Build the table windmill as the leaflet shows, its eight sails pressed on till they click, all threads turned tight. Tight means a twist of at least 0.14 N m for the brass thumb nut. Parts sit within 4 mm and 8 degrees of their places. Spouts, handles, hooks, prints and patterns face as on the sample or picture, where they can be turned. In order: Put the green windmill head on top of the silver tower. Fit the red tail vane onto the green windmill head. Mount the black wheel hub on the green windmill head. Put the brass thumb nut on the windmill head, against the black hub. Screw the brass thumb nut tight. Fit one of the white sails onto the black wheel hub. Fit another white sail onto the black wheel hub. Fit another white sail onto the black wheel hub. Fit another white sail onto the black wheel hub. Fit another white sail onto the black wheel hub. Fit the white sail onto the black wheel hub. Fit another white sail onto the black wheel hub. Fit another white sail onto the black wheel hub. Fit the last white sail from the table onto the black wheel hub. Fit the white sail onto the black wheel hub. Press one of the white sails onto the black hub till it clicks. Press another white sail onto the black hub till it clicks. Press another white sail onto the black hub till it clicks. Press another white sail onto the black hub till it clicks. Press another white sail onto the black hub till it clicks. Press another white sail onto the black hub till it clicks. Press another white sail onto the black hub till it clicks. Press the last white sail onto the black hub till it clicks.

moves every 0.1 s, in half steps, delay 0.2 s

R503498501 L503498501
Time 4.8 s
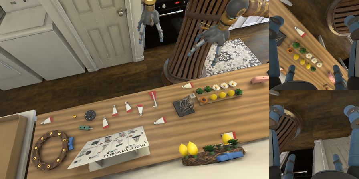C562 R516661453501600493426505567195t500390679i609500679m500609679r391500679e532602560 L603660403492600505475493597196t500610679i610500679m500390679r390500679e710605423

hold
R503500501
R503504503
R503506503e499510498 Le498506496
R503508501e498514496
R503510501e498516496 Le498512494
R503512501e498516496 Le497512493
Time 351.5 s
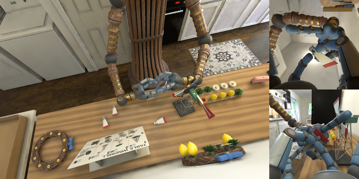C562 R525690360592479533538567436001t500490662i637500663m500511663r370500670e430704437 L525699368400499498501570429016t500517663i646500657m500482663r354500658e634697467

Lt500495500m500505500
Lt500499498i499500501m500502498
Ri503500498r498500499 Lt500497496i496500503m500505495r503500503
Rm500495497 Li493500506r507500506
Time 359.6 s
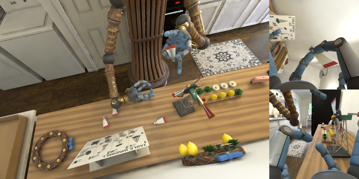C562 R514692356592479533538567436017t500482663i646500658m500519662r354500657e426701435 L541624359470504405586459471007t500513663i638500662m500486663r361500663e627696458

L522554495498474473500
L518554501498474475500
L514556503500474474500
L512556504500472474500
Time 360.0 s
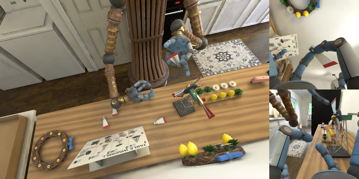C562 R514692356592479533538567436017t500482663i646500658m500519662r354500657e426701435 L547632355490503401580441490007t500513663i638500662m500486663r361500663e623699461

L510556504502472473500
L512556502505474474500
L513556501505474474500
L513556501505474474500
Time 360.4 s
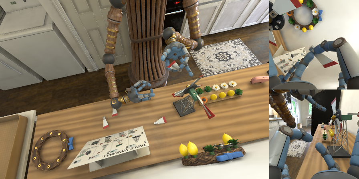C562 R514692356592479533538567436017t500482663i646500658m500519662r354500657e426701435 L551645356511503401567426505007t500513663i638500662m500486663r361500663e618703464

L514558498507474475500
L519566492510474477500
L523574488509476479500
L529572480507482484500
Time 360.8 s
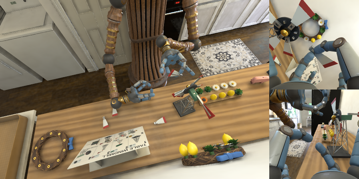C562 R514692356592479533538567436017t500482663i646500658m500519662r354500657e426701435 L554657355530503405550414513007t500513663i638500662m500486663r361500663e614705465

L528560474505490491500
L524536473503496497500
L515514479
L509502490
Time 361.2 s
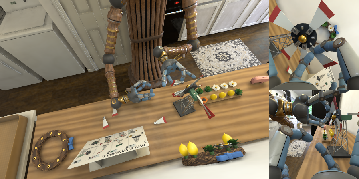C562 R514692356592479533538567436017t500482663i646500658m500519662r354500657e426701435 L560673350543503410537408514007t500513663i638500662m500486663r361500663e612706466

hold
hold
hold
L503496497499500503500
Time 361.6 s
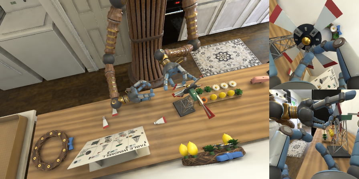C562 R514692356592479533538567436017t500482663i646500658m500519662r354500657e426701435 L562675347544504410536408514007t500513663i638500662m500486663r361500663e613706466

L504496490497500503500
L506496487497500503500e503492486
L506496487497500503500e505490485
L508496488
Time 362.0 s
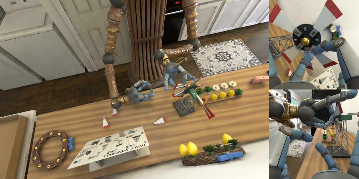C562 R514692356592479533538567436017t500482663i646500658m500519662r354500657e426701435 L562674346544504410537408514007t500513663i638500662m500486663r361500663e613706465

L507498491500500500500
L504500494501500493500
L500502500505500485500
L499506503509500479500
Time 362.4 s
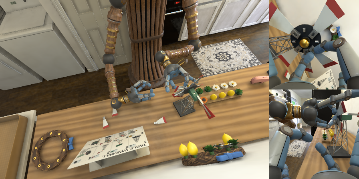C562 R514692356592479533538567436017t500482663i646500658m500519662r354500657e426701435 L563674343544503410539409515007t500513663i638500662m500486663r361500663e614704463

L499508503511500474500
L498510501511500469500
L500510500512498467500
L501510502512498467500
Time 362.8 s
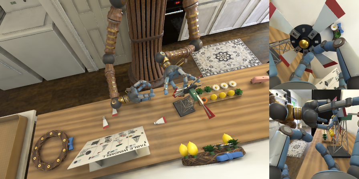C562 R514692356592479533538567436017t500482663i646500658m500519662r354500657e426701435 L563676342544502410524403510007t500513663i638500662m500486663r361500663e616702461

L501510502512500467500
L502510504512500467500
L503510503514500466500
L503510503514500466500
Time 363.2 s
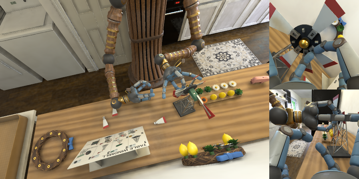C562 R514692356592479533538567436017t500482663i646500658m500519662r354500657e426701435 L563678342545499411498400501007t500513663i638500662m500486663r361500663e619699458

L503510503512500467500
L505510502512500467500
L508510503512498467500
L508508503512498467500
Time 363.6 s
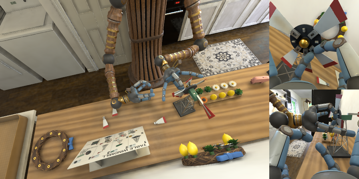C562 R514692356592479533538567436017t500482663i646500658m500519662r354500657e426701435 L563681342544496410472404491007t500513663i638500662m500486663r361500663e622696455

L506508504514500466500
L506506504513500469500
L507506506510500472500
L506504504508500477500
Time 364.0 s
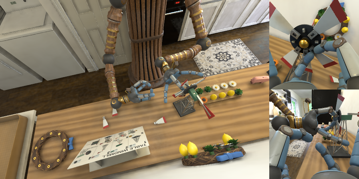C562 R514692356592479533538567436017t500482663i646500658m500519662r354500657e426701435 L564683342543494410448416481007t500513663i638500662m500486663r361500663e626692453

L505504502507500484500
L503500503503500492500
hold
hold
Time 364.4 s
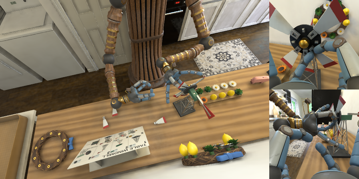C562 R514692356592479533538567436017t500482663i646500658m500519662r354500657e426701435 L565684343542492410435428476007t500513663i638500662m500486663r361500663e629689451

hold
hold
hold
hold
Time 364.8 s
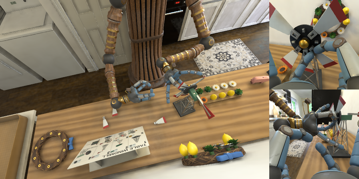C562 R514692356592479533538567436017t500482663i646500658m500519662r354500657e426701435 L565684343542492410434429475007t500513663i638500662m500486663r361500663e630689451

hold
Lt500495496i502500498m500508494r498500498
Lt500498498i501500499m500504497r499500499
Lt500501500i500500501m500499500r500500501
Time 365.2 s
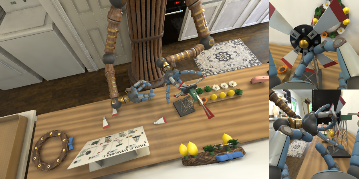C562 R514692356592479533538567436017t500482663i646500658m500519662r354500657e426701435 L565684343542492410434429476007t500513663i638500662m500486663r361500663e630689451

Li499500501r501500501
Lt500502500m500498500
Lt500503500i501500499m500497500r499500499
Li504500498m500498500r496500497
Li506500497r495500496
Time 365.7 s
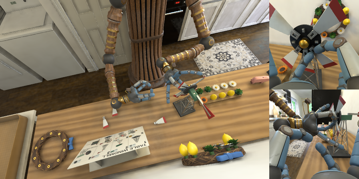C562 R514692356592479533538567436017t500482663i646500658m500519662r354500657e426701435 L565684343542492410434429476009t500514663i638500663m500485663r361500663e630689451

Li505500497r496500497
L499500509i503500498r497500497
L495500519r498500498
L488500539i501500499r498500499
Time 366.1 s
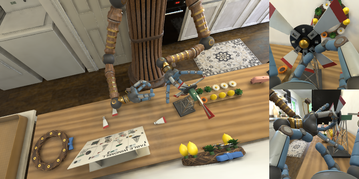C562 R514692356592479533538567436017t500482663i646500658m500519662r354500657e426701435 L565684343542492410434429476013t500516663i644500659m500484663r357500659e630689451

L485500560503498501500
L513506564508498503500e521506526
L554508554513500506500e553496541
L584508543516500507500
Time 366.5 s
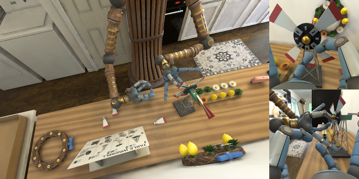C562 R514692356592479533538567436017t500482663i646500658m500519662r354500657e426701435 L563685351542493410434429475013t500516663i645500658m500484663r353500657e629691453

L598504540516498508500
L603500536519498510500
L603498532519498510500
L604496527518498508500
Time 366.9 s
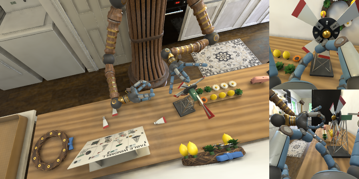C562 R514692356592479533538567436017t500482663i646500658m500519662r354500657e426701435 L578687361542505409437429467013t500516663i645500658m500484663r354500657e644688465

L604494523518498508500e572460572
L605494520518500508500e568456576
L604494518518500508500e564450573
L604492516516498508500e558446569
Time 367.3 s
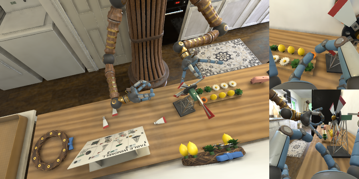C562 R514692356592479533538567436017t500482663i646500658m500519662r354500657e426701435 L600687367541520411442431457013t500516663i646500658m500484663r354500657e662680480

L603490514516498508500e553442567
L603492514514500507500e550440570
L603492514510500504500e542442572
L593492512e531452565
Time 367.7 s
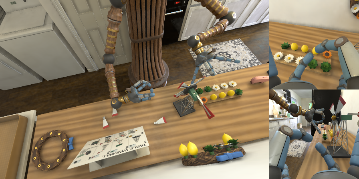C562 R514692356592479533538567436017t500482663i646500658m500519662r354500657e426701435 L623686370540534415446433448013t500516663i646500658m500484663r354500658e675668497

L580494511
L558496509
L537496507
L519496503
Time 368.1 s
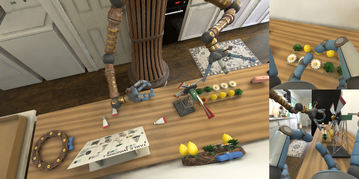C562 R514692356592479533538567436017t500482663i646500658m500519662r354500657e426701435 L644685373539539417448435445013t500516663i646500658m500484663r354500658e682657512

hold
hold
hold
hold
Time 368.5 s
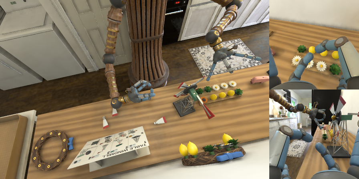C562 R514692356592479533538567436017t500482663i646500658m500519662r354500657e426701435 L649685373539538416448435445013t500516663i646500658m500484663r354500658e684654516

hold
L496498502
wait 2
R487500499t500499500m500501501
R474500495496500502500t500498500m500502501
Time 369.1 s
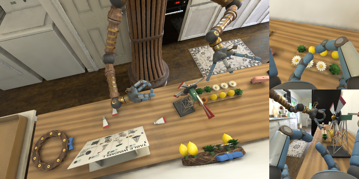C562 R514692356592479533538567436017t500482663i646500658m500519662r354500657e426701435 L649685373539538417448435445013t500516663i646500658m500484663r354500658e684654515

R462498492487502505500m500502500
R453498491478502509500
R453498491471500509500
R459498491468500511500
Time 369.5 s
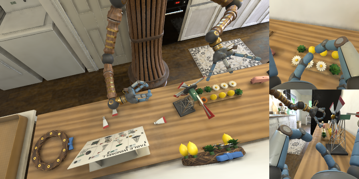C562 R508693354593484533535564432020t500480663i646500658m500520663r354500657e424699434 L649685373539538417448435445013t500516663i646500658m500484663r354500658e684654515

R464498491465500514500e468472480
R465498493465498514500e467472483
R465498493464498512500e472472483
R467498492466496512500e476474484
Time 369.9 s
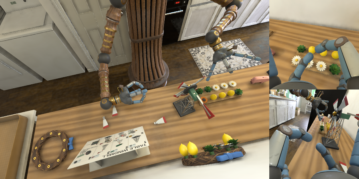C562 R500693352594501535530548418021t500480663i646500658m500521663r353500657e418695431 L649685373539538417448435445013t500516663i646500658m500484663r354500658e684654515

R467496492467494514500
R468498491467494514500
R467498494466492512500
R467498494466490512500
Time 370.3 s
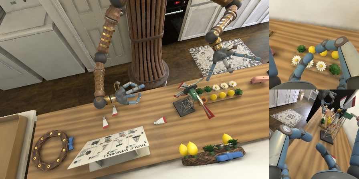C562 R492694350592519535529528408021t500480663i646500658m500521663r353500657e412690428 L649685373539538417448435445013t500516663i646500658m500484663r354500658e684654515

R467498492467490514500
R467498492467490514500r501500501
R468500491467488514500e477470486
R469500493469486515500
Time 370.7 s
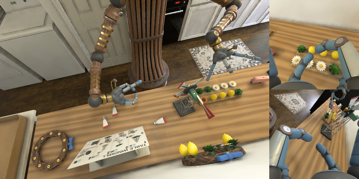C562 R485694348587536534534506406021t500480663i646500658m500521663r353500657e408685426 L649685373539538417448435445013t500516663i646500658m500484663r354500658e684654515

R469500493469486515500e476464484
R470502490469484515500e466454486
R470508490471482514500e470456484
R475512491471482514500e482470488
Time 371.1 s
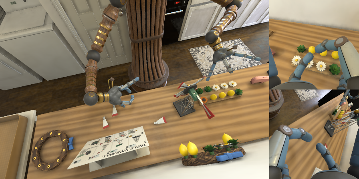C562 R478696345579553532544488411021t500480663i646500658m500521663r354500658e403678424 L649685373539538417448435445013t500516663i646500658m500484663r354500658e684654515

R475514493471482514500e489478489
R474514495471480514500
R473512496474480515500
R472510494474478515500e479464491
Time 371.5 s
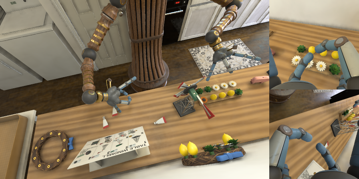C562 R472699343568567529558475423021t500480663i646500658m500521663r354500658e397671422 L649685373539538417448435445013t500516663i646500658m500484663r354500658e684654515

R472510494476478516500e470452490
R471510497476478516500e475460493
R471510499476476516500
R469510498476474516500
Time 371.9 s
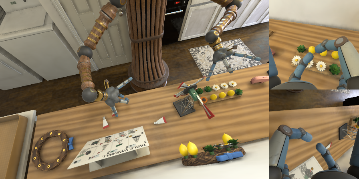C562 R465703341555579525573469439021t500480663i646500658m500521663r354500658e392665421 L649685373539538417448435445013t500516663i646500658m500484663r354500658e684654515

R471508497479474517500
R471508497481474516500
R471510497482474518500
R471510497482474518500
